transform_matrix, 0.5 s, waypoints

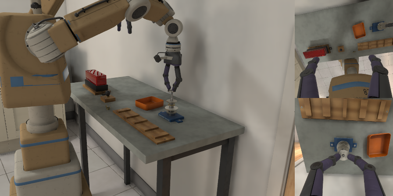R 501 -206 133, 0 0 -100, -12 99 0, 17, tips 0 -17 146, 0 17 147. L 401 82 345, 0 0 -100, 0 -100 0, 126, tips 0 75 146, 0 -74 147. Base. Camera -38 -1162 437, 39 87 -31, 91 -41 1
right matrix: -0.992 -0.125 0.000 0.501 -0.125 0.992 0.000 -0.206 0.000 0.000 -1.000 0.133; gripper: 0.017; thumb: 0.000 -0.017 0.146; index: 0.000 0.017 0.147
left matrix: 1.000 0.000 -0.003 0.401 0.000 -1.000 0.002 0.082 -0.003 -0.002 -1.000 0.345; gripper: 0.126; thumb: 0.000 0.075 0.146; index: 0.000 -0.074 0.147
base: 0.000 0.000 0.000

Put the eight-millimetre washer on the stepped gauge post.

right matrix: -0.992 -0.125 0.000 0.502 -0.125 0.992 0.002 -0.207 0.000 0.002 -1.000 0.123; gripper: 0.002; thumb: 0.000 -0.010 0.143; index: 0.000 0.007 0.143
left matrix: 1.000 0.000 -0.002 0.401 0.000 -1.000 0.002 0.081 -0.002 -0.002 -1.000 0.345
